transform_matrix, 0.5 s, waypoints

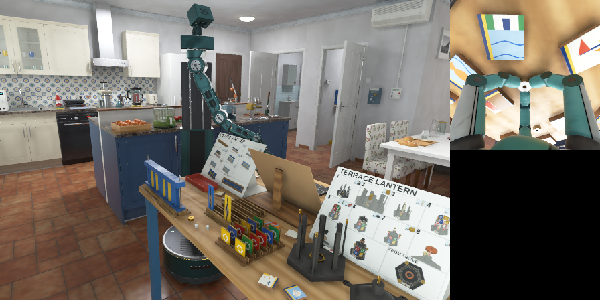R 229 415 -2, 1 0 -100, -61 -79 -1, 18, tips 0 -18 137, 15 9 137, -15 9 137. Base. Camera 1818 -96 589, -96 15 -25, 15 99 2
matrix: 0.793 -0.609 0.006 0.229 -0.609 -0.793 0.002 0.415 0.003 -0.005 -1.000 -0.002; gripper: 0.018; thumb: 0.000 -0.018 0.137; index: 0.015 0.009 0.137; middle: -0.015 0.009 0.137
base: 0.000 0.000 0.000

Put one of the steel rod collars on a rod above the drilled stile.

matrix: 0.793 -0.609 0.005 0.229 -0.609 -0.793 -0.001 0.415 0.004 -0.002 -1.000 0.005; gripper: 0.002; thumb: 0.000 -0.016 0.134; index: 0.010 0.006 0.133; middle: -0.010 0.005 0.133
